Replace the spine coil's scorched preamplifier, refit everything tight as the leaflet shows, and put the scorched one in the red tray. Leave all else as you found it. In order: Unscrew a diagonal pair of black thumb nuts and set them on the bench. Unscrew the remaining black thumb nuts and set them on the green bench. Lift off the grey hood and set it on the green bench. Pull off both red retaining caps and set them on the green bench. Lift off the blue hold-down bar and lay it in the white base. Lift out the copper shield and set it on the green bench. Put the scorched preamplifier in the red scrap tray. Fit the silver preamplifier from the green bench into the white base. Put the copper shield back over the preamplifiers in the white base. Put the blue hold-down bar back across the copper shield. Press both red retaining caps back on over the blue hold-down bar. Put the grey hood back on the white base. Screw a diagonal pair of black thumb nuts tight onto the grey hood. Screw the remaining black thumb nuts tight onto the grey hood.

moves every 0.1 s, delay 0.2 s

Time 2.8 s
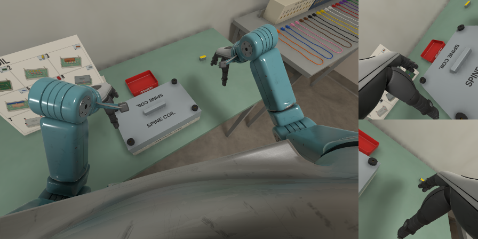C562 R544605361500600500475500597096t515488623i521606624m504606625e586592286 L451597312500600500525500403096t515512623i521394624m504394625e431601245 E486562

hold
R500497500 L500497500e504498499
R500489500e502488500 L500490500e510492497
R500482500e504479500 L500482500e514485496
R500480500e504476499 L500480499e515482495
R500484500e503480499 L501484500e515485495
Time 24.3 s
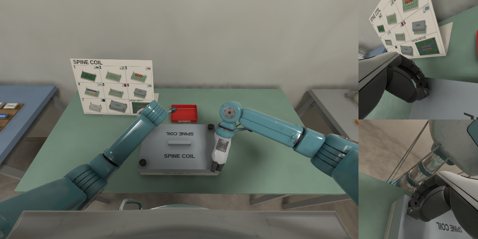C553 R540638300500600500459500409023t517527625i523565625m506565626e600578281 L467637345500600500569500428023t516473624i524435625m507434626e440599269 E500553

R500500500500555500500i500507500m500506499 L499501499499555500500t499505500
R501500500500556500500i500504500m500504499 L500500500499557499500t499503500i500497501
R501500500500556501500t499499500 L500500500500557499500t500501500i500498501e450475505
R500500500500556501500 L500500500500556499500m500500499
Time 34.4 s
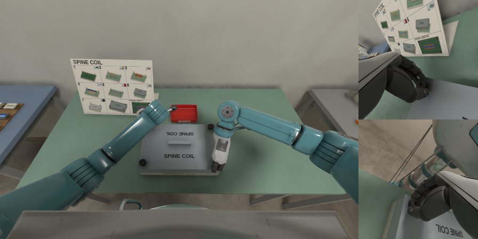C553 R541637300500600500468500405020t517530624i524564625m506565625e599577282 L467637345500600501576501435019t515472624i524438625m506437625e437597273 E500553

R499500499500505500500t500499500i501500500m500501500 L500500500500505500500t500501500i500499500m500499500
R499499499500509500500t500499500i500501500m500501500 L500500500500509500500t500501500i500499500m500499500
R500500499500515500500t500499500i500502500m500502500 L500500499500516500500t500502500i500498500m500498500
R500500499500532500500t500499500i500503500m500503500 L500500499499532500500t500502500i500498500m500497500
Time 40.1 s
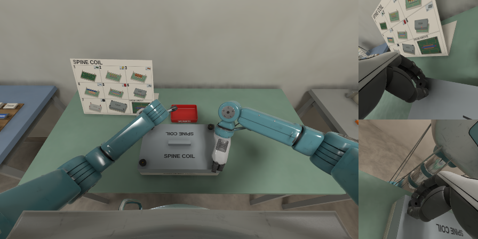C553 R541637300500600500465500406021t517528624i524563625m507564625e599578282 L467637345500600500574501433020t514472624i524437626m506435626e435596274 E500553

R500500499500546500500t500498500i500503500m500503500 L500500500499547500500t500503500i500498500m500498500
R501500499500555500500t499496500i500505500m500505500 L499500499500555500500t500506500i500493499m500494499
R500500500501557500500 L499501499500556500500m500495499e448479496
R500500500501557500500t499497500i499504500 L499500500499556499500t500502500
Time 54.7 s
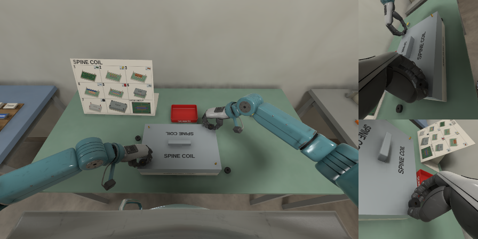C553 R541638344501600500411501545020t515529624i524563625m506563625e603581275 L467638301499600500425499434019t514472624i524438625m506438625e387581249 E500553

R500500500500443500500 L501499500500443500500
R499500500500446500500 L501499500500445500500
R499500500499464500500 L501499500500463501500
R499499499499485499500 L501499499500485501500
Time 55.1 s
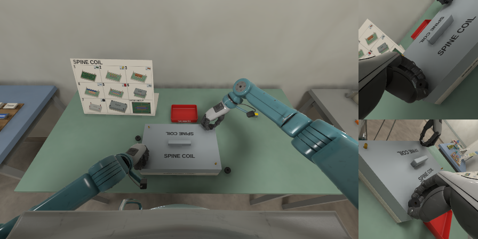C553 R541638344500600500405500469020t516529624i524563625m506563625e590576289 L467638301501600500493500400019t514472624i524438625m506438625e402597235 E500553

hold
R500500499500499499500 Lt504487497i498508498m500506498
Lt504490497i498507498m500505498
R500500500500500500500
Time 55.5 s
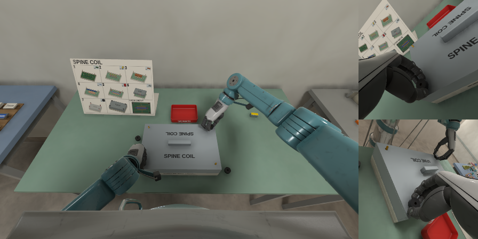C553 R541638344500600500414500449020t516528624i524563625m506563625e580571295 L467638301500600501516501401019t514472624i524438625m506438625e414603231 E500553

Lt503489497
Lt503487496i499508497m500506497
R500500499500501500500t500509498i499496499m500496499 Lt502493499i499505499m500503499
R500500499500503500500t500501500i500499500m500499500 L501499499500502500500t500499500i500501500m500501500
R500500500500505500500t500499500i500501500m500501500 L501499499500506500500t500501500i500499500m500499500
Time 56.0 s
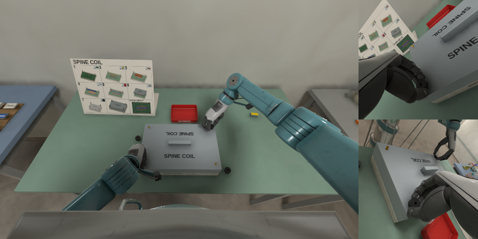C553 R541638344500600500414500448020t516528624i524563625m506563625e580571295 L467638301500600500516500401019t515472624i524438626m506438625e414604231 E500553

R500500500500509500500t500499500i500502500m500502500 L501500499499510500500t500502500i500498500m500498500
R500500500500520500500t500498500i500503500m500502500e524507487 L501500499499520500500t500502500i500498500m500498500
R500501500500538500500t500498500i500503500m500503500 L501500500500537500500t500503500i499498500m500498500
R501501499500550500500t500496500i500505500m500506500 L500500499500550500500t500505500i499493499m500493499
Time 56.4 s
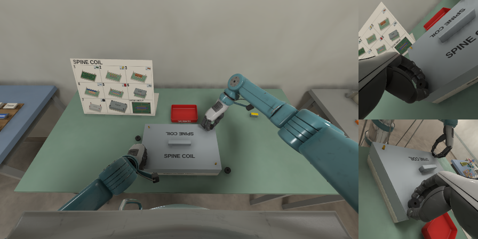C553 R541638344500600500411500455024t516526625i524564625m506564626e582573294 L467638301500600500508500400023t515474624i524436626m505436626e411602232 E500553

R500500499501553501500t500497500i500505500 L499500499499553500500t500503500m501494499
R500499500501551501500 L498501500499552500500
R500500500500550501500e520512472 L498501501499550499500
R500500500500549501500 L498500501499549499500t501500500
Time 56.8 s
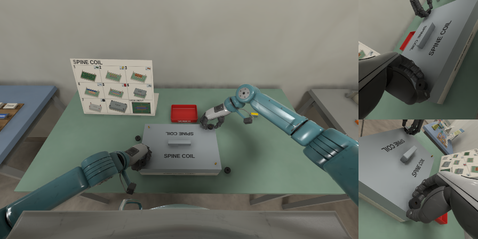C553 R541638344501600500401501517032t515523625i524569625m506570626e599578282 L467638300499600500448500415032t514478624i523430625m506430625e393590241 E500553

R499500499501550500500 L498500501499549499500
R499499500501551500500 L499500501499550499500
R499499501501553500500 L500500501499553499500
R500500501501555500500 L500499500499555500500
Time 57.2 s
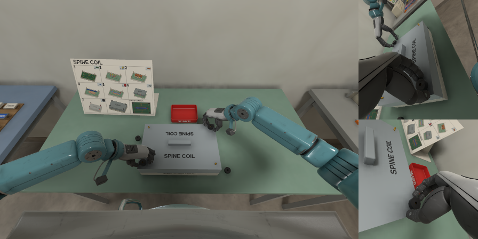C553 R541638343501600499437501577034t515522625i524571625m506571626e603584272 L467638300499600500404499470034t515478624i523429625m506428625e385577255 E500553

R500500501501557500500 L500499500499557500500
R500500500500557499500 L500500500499557500500
R500501500500557499500 L500500501499557500500
R500501499500556499500 L500500501499557501500
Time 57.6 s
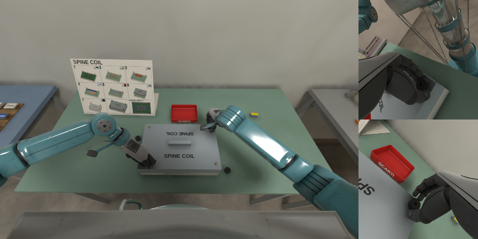C553 R541638344499600500510500600034t516522625i524571625m506571626e590595267 L467638301500600501411499546034t515478624i523428625m506428625e393576270 E500553

R499500498499540499500 L500499500499541501500
R499500498499519498500 L500499500500519501500
L500500499
hold
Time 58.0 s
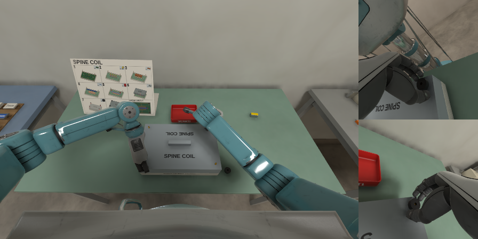C553 R541638344499600500574501567034t516522625i524571625m506571626e568599269 L467638301500600500465500594034t515478624i523428625m506428625e407576283 E500553

hold
R499501500500499500500t500506500i499496500m500496500 Lt500497500i500503500m500503500
R499501500500498501500t500507500i499495500m500494500 L500501500499499500500t500496500i500504500m500504500
L500501500499498500500t500496500m500504500
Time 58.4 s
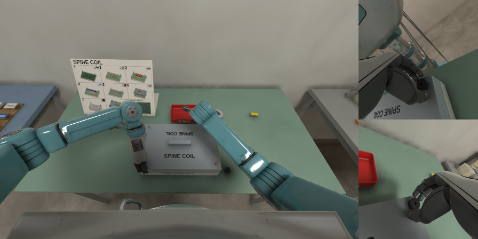C553 R541638344501600500577499564034t516522625i524571625m506571626e566599270 L467638301500600500469499595034t515478624i523429625m506428625e408576284 E500553

R501500500499498500500t500506500i500495500m500494500 L500500500500497500500t500496500i500504500m500504500
R500500500499497500500t499500500i500495500m500499500e506498502 L500500500500497500500i500504500m500504500
R500500500500496500500t500501499i500499500m500499499 L500500500500497500500t500501500i500504500m500504500
R500500500500493500500t500508498i500498499m500496498 L500500500500494500500t500502500i500504500m500505500
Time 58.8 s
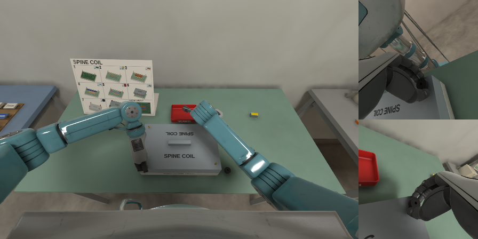C553 R541638344500600499575500566022t516528625i524566626m506565626e567599270 L467638301500600500466500594025t515474624i523433625m506433625e408576283 E500553

R500500499500488500500t501514496i499496498m500494497 L500500500500488500500i500499500m500505500
R500500500500471500500t500512497m500495498 L500500500500471500500t500499500i501500500m500499500
R500500501500454500500i499495499m500495498 L500500500501454500500t500493499i500502499m500502499
R500500500500446500500t500511497i499494499e555489493 L499500500501445500500t501487497i499506498m500505497e463497466
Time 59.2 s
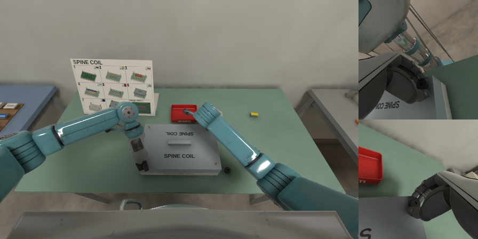C553 R541638344500600499564500577020t516530624i524566625m506564625e571599270 L467638301500600500453500588024t515475624i523436625m506437626e406576282 E500553

R500500500500444501500t500513496m500494498 L499500500500444500500t501484496i499507498m499508497
R500500500500443501500t501515496i499493498m500493498 L500500500500444500500t502486496
R499500500500444501500 L500500500501444500500i499507499m499508497
R499500500499446501500 L500499500501446499500t503486496m500508497e484506460
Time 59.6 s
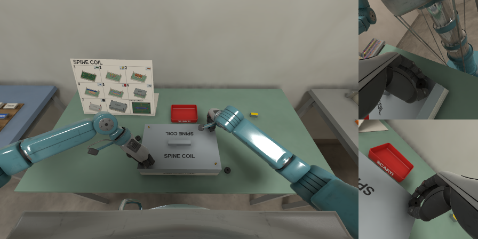C553 R541638344501600499492501600020t516530624i523565625m506564625e591595267 L467638301499600500405499530020t514472624i524437625m506437625e393576269 E500553

R499500500499449501500 L501499499501449498500e496520455
R500500500499452501500 L500500499501451499500
R500500500499453501500 L501500499500452500500e514530461
R500500500500452501500 L501500500500451500500
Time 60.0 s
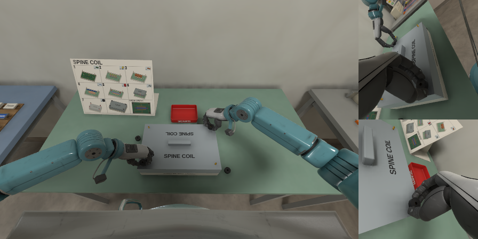C553 R541638344501600500425501566020t516529624i523565625m506563625e604583273 L467638301500600500410500456019t514472624i524438625m506437625e386579253 E500553

R499500500500448501500 L501499500501448500500
R499500500500445500500 L501499500501444501500
R499500499500443500500 L500499500501443501500
R499500499499451500500t500516495 L500499499501451500500
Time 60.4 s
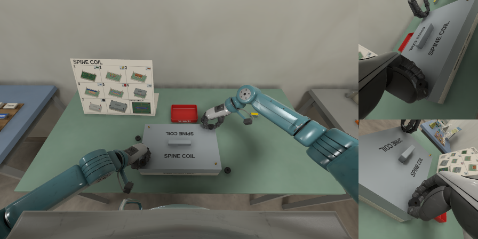C553 R541638344501600500400501501020t516530624i523565625m506563625e598577283 L467638301500600500461500408019t514472624i524438625m506437625e395592237 E500553

R499499499499472500500 L501499499500472500500
L501499499
L501499499500499501500
hold
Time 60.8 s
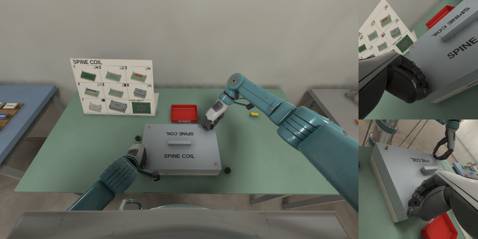C553 R541638344500600500414500449020t516530624i523565625m506563625e580571295 L467638300501600500516500401019t514472624i524438625m506437625e417604227 E500553

Rt499513496m500495498 Lt503488497m500507497
R499500499500501500500t500506498i500497499m500498499 L501499499500501500500t501495499i499503499m500503499
R499500499500503500500t500499500i500501500m500501500 L501499499500503500500t500501500i500499500m500499500
R499500499500508500500 L501499499500507500500t500501500i500499500m500499500
R500500499500512500500t500499500i500502500m500502500 L501500500500512500500t500502500i500499500m500499500
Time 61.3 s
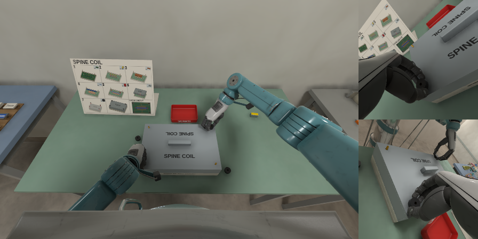C553 R541638344500600500414500449020t516529624i523565625m506563625e580571295 L467638300500600500515500401020t514472624i524437625m506437625e417605227 E500553

R500500500500527500500t500499500i500503500m500503500e531508483 L501500500500527500500t500502500i500498500m500498500
R500501500500544499500t500496500i500505500m500505500 L500500500499544500500t500505500i500495500m500496500
R501500499500552500500t500495499m500506500 L499500499499552500500t501505500i500493500m500494499
R500500499500552501500m500504500 L499500499499553499500
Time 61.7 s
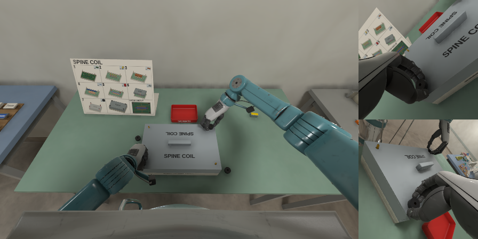C553 R541638344500600500405500468026t516526625i523567625m506566625e587573292 L467638301500600500494500400024t514474624i524435626m506434626e410602230 E500553

R500500500501551501500t500499500e527511470 L499500500499551499500t501501501
R500500500501549500500 L498500501500548499500
R500499500501548500500t500501500 L498500501500547499500t500499500
R499499500501549501500 L499499501499549499500
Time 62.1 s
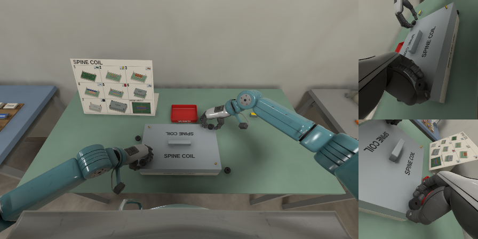C553 R541638344501600499409502541035t516522624i523571625m506571625e603578279 L467638300499600500428499431035t515479624i524429626m506429625e390586243 E500553

R499500500501551501500 L499499501499551499500
R500500501501553500500 L500500501499554499500
R500500501501555500500 L500500501499556499500
R500500500500557500500 L500499501499557500500
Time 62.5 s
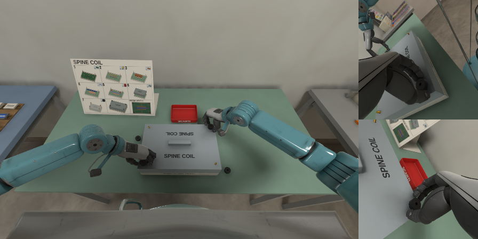C553 R540638343500600499457501590034t516523624i523571625m506571625e602586271 L467638300499600500400499494034t515478624i524429626m506428625e387578258 E500553

R501500500500557499500 L500499500500557500500
R500500500500557499500 L501499500500557500500
R499501499499553499500 L500499501499553500500
R499501498499534498500 L500499501499534501500
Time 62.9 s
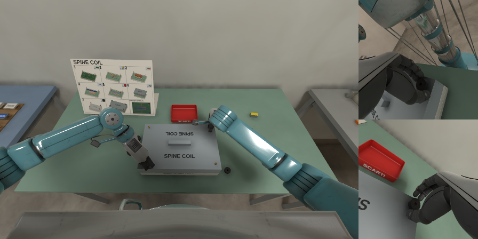C553 R541638344499600500535500594034t516523624i523571625m506571625e584597269 L467638300500600501427500568034t515478624i524428626m506428625e399578274 E500553

R500500498499513498500
R500500499
hold
R499501500500500500500
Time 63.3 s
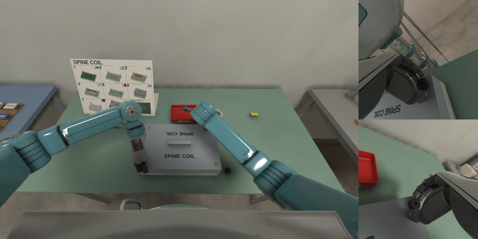C553 R541638344500600500576500565034t516523624i523571625m506571625e569598271 L467638300500600500469500595034t515478624i524428626m506428625e409578282 E500553

hold
hold
Rt499504500i500496500m500495500 L500501500t500496500i500506499m500504500
R500500500500499500500
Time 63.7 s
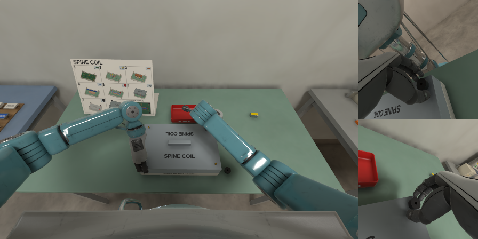C553 R541638344500600500576500564034t516523624i523571625m506571625e568598271 L467638301500600500468500595034t515478624i524428626m506428625e409578283 E500553

R501500500500498500500i500496500m500495500 L500501500500499500500t500496500i500505500m500504500
R501500500500498500500t500503500i500496500m500495500e505499502 L500500500500498500500t500496500i500504500m500504500
R500500500500497500500t500503500i500496500m500495500 L500500500500497500500i500504500m500504500
R500500500500496500500t500503500i500496500m501500500 L500500500500496500500t500501500i500505500m500504500
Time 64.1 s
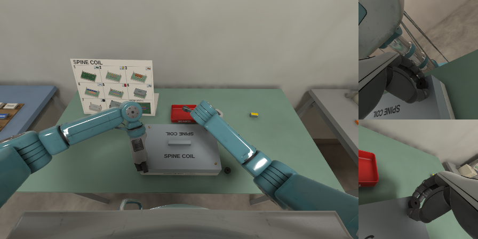C553 R541638344500600500575500566025t515526624i523567625m506566625e569598271 L467638301500600500467500595025t515474624i524434625m506432625e409578283 E500553

R499500500500494500500t500501500i500499500m500498499 L500500500500494500500i500499500m500504500
R499500500500488500500t501507498i500498499m500495498 L499500500500488500500m500504500
R500500500500471500500t501510497i499496498m500493497 L499500500501471500500m500504500
R500500500500454500500 L500500500501454500500t500496500i499503500m500501500
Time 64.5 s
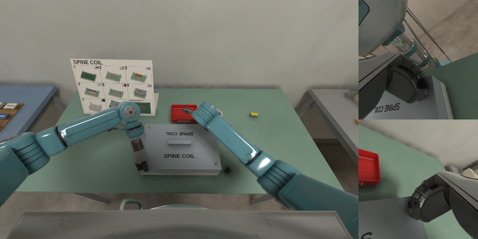C553 R541638344500600500570500571023t515528624i524565626m506565626e571598271 L467638301500600500460500592023t515474624i524436625m506437625e408578282 E500553

R500500500500446500500t500510498i500495499m500493498e554487493 L500500500500446500500t501490498i499506499m500503498
R500499500499444500500t499512497i500495499 L499500501500444500500t501485496i499509498m500506497
R500499500499443501500t499513497i499494499m499492498 L499500500501443500500t502485496m500508496
R499500499500444501500t500514496m499491497 L499500500501444499500t502485496i499509497m500509496
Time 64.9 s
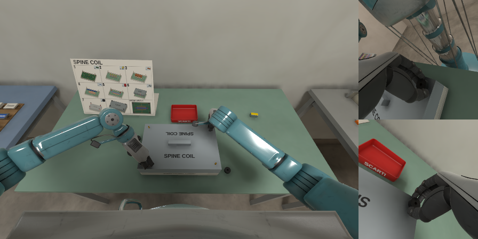C553 R541638344501600500513500599020t516529624i524564625m507564625e587596268 L467638301499600500413499549021t514473624i524437625m506437625e397579272 E500553

R500500499500447501500t500514496 L500499500501447499500
R500500500499451501500 L500499500500451499500i498508498e493512463
R500500500499453501500e508473523 L500499499500453499500t504486496
R501500500499455501500 L500499499501454500500
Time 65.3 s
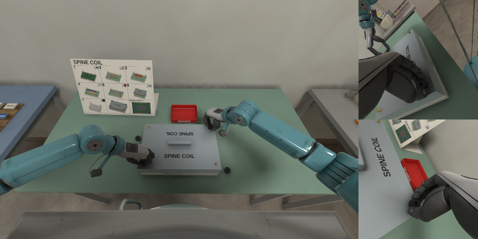C553 R541638344501600500439501579019t516529624i523564625m506564626e603585271 L467638301499600500404499474019t514472624i525438625m507437625e387578256 E500553

R501500500500454500500 L501499499501453500500
R500500500500450500500 L501499500501449500500
R500500500499446500500 L501499500501445500500
R500500500499444501500 L500499500501443500500
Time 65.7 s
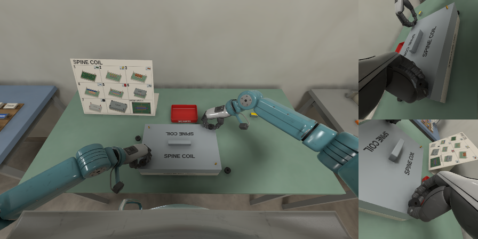C553 R541638344501600500403501524019t516529624i523563625m506563626e603576280 L467638301500600500441500419019t514472624i524438625m506437625e391588241 E500553

R499500500500448500500 L500499499500448500500
R499499500500468500500t498514496 L501499499500467501500
R499499500499488499500 L501499499
hold
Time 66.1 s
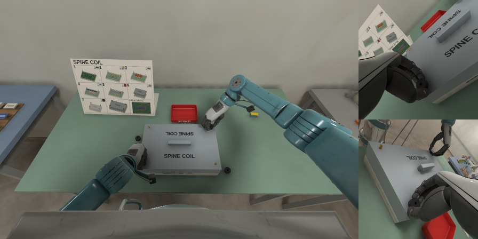C553 R541638344500600500412500452019t517529624i523563625m506563625e584571294 L466638301501600500511500401019t514472624i524438625m506437625e413603228 E500553

Rt497511497i500496499m500493497
Rt497509498i500497499m501494498 Lm499508497
R500500500501501500500t499505499i500498500m500497499 L501499499500501500500t502493499i499504499m500504499
R500500500501503500500t501500500i499500500m499500500 L501499499500503500500t500501500i500499500m501500500
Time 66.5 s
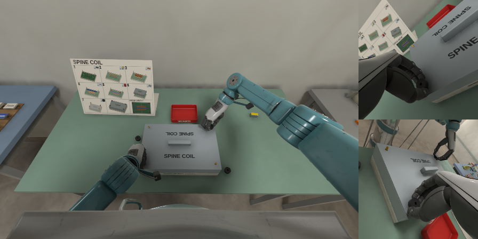C553 R541637344500600499414500449020t516529624i524563625m506563626e580570296 L466638301500600500516500401019t515472624i524438626m506437625e418605227 E500553

R500500500500506500500t501500500i499501500m499501500 L501499499500507500500m500499500
R500500500500510500500t500499500i500502500m500502500 L501499500500511500500t500502500i500499500m500499500
R500500500500523500500t500498500i500503500m500502500 L501500500500523500500t500502500i500498500m500499499
R500501500500541500500t500497500i500504500m500503500e543512474 L501500500500541500500t500503500i500497500m500497499
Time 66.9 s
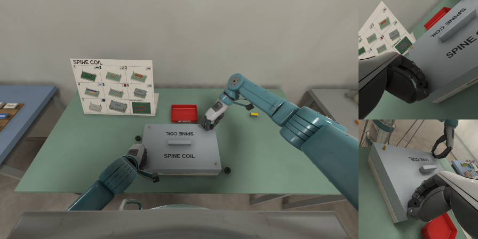C553 R541637344500600500411500454023t517527625i523565625m505565626e582571295 L467638301500600500509500400023t515473624i524436626m506435626e416604227 E500553

R501501499500551500500t500495500i500505500m500506500 L500500499499551500500t500505500i500493500m500494500
R501500499500553500500t499497500 L499500500499553500500m500495500
R500500499500551501500m501503499 L499500500499551499500t500502500
R500500499501548501500e520509475 L498500500499548499500
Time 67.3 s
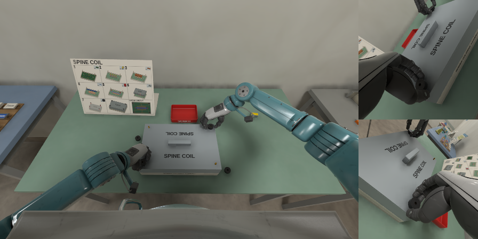C553 R541638344502600500401502511032t516523625i523570625m505569626e597575286 L467638300499600500453499412031t515477624i524431626m506431625e399595234 E500553

R499500499501546501500 L498499501500545499500
R499500500501546501500 L498500501500546499500t501499500
R500500500501548501500 L499500501499548499500
R500500500501551500500 L499500501499551500500
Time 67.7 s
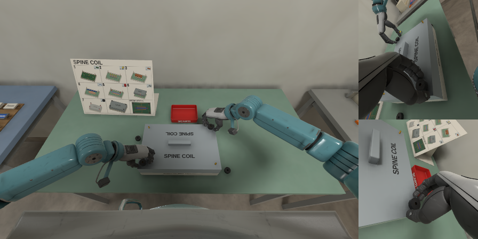C553 R541638344501600499430501572034t515522625i523571625m506571625e606579276 L467638300499600501407499462034t515478624i524429626m507429625e387581250 E500553

R500500501500554500500 L500499501499554500500
R500500501500556500500 L501499501499556499500
R500500500500557499500 L501499501499557499500
R500501500500557499500 L500500500499557500500
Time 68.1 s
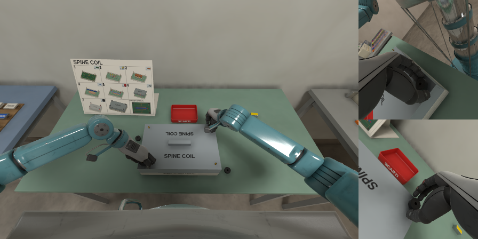C553 R541637344499600500497500600034t515522625i523571625m506571625e598589270 L466638301499600501406499535034t515477624i524428626m507429625e391578264 E500553

R500501499500557499500e443509513 L500500500500557501500
R499501498499543498500 L500499501500543501500
R499500498499521498500 L500499501499521501500
hold
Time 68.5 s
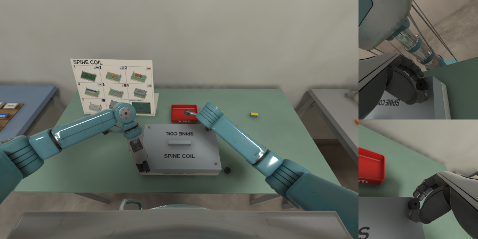C553 R541637344499600501570500572034t515522625i523571625m506571625e577597272 L467638300501600501459500591033t515477624i524428626m507429625e405578279 E500553

hold
hold
R500501501t500504500i500497500m500497500 Lt500498500i500505499m500503500
R500501501500499500500t500506500i500495500m500496500 Lt500496500i500507499m500505500
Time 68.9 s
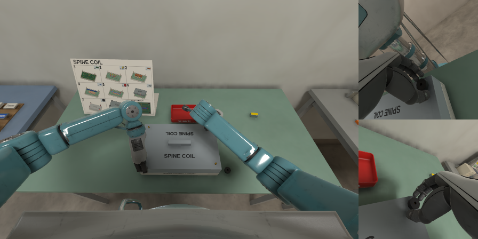C553 R541637344500600500577500564034t515522625i523571625m506571625e571596274 L467637301500600500469500595033t515477624i524428626m507429625e409578283 E500553

R500500500500498500500m500496500 L500500500501499500500i500506500
R500500499500497500500t500505500i500495500m500496500 L500500500501498500500t500496500i500504500m500505500
R500500500500497500500t499500500i500495500m500496500 L500500500500497500500t500497500i500504500m500505500
R501501500500496500500i500495500m500496500 L500501500500496500500t500497500i500501500m500505500
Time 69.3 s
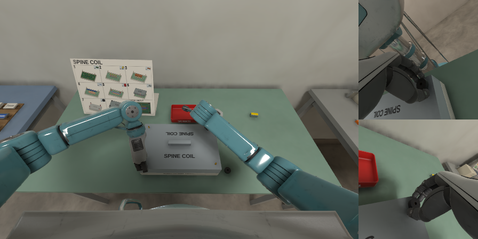C553 R541637344500600500576500566025t516527625i523566625m506567625e571596273 L467637301500600500468500595025t515474624i524435625m507434625e409578283 E500553

R500501500500493500500t499501499i500499499m500501500 L500501500500493500500t499500500m500501500
R499500500499488500500t500509498i500498499m500499499 L500500500500488500500t500494499i499503499m500502499
R499500500499472500500t501515496i499495498m500497498 L500500500500471500500t501488497i499507498m500504498
R500500500500454500500t502517496i499491498m500493498e547493491 L500500500500454500500t502489497i499506498
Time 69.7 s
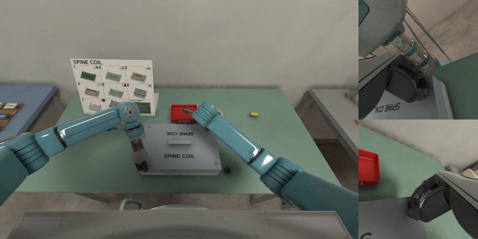C553 R541637344500600500570500572023t515527624i524564626m506565625e573597273 L467637301500600500460500592022t515473624i524435626m507436626e407578282 E500553

R501500500500445501500t502514496i499492498m500495498 L500500499500446500500
R500500500500444501500t502516496i499492498m500494499 L500500499500444500500t503489497i499506498m499505498
R500500500500444501500m500495498 L500500499500444499500t503487497
R500500500500444501500 L500500499501444499500t504486496i499506498
